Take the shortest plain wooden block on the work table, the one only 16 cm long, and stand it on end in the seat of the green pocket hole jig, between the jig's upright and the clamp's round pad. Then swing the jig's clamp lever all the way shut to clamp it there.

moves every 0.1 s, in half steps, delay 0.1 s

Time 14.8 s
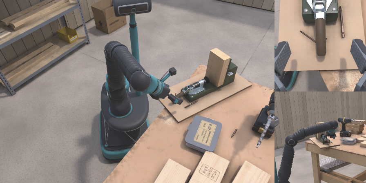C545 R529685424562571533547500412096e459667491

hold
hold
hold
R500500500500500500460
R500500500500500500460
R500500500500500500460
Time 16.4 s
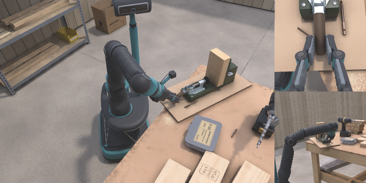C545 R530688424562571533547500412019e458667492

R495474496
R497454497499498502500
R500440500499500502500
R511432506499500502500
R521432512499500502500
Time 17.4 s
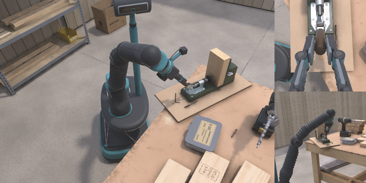C545 R538663428556578529547500412019e466671482

R568494534495500509500
R568506534494498511500
R563518533496498512500
R554524528496500512500
R541526520497500510500
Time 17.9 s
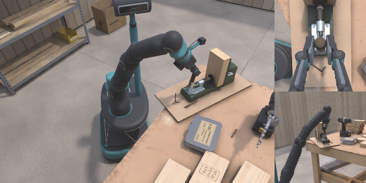C545 R554661437548584526548499412019e479675478

R531526515497500510500
R526528513497500510500
R522530510495500509500
R521530509495500509500
R515526507
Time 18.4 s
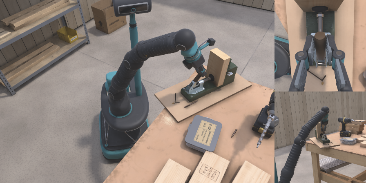C545 R562668441541589522548500412019e484676481

R507516503499500504500
hold
hold
R500500497500500500540
R500500497500500500540
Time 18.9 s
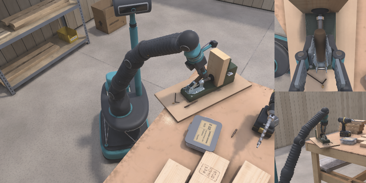C545 R563670442539589522548500412019e485676482

R500500497498502499540
R498500496497502500540
R498498499500500500537
hold
R500500500500500500500
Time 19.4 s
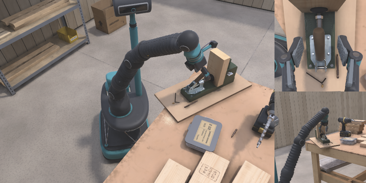C545 R563670441540589522547500412059e485676482

hold
R497498500
R490488497
R478478492500498500500
R459474480503498497500
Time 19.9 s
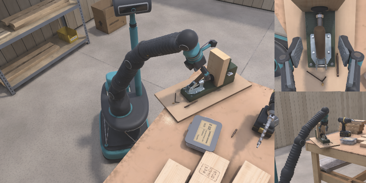C545 R561668441539589521548500412060e485676481

R443474469505500491500
R432474463508502486500
R429478463510500485500
R440484467507500485500
R455488476504500488500
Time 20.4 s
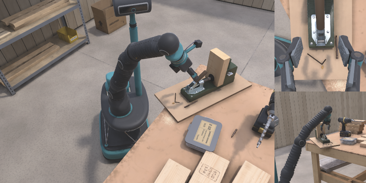C545 R546662432548584526548500412060e477675478

R476494488
hold
R500500500
hold
hold
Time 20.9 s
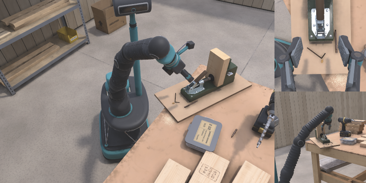C545 R541661430551581527548500412060e472674478

hold
hold
hold
hold
hold
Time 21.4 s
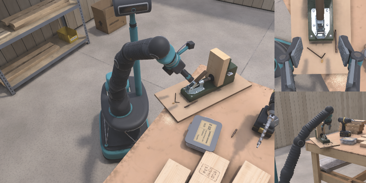C545 R541661430551581527548500412060e472674478

done
